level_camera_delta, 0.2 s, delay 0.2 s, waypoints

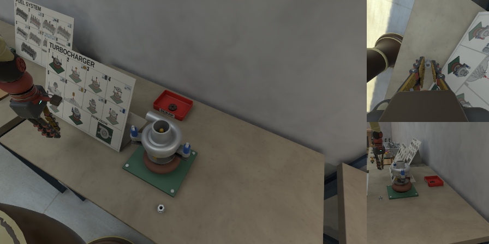R -420 586 401, -1 100 1, 0 -1 100, 18. Base. Camera 672, 7 78 63, 100 -9 0

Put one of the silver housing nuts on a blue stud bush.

R583441487500486499482 B501500500
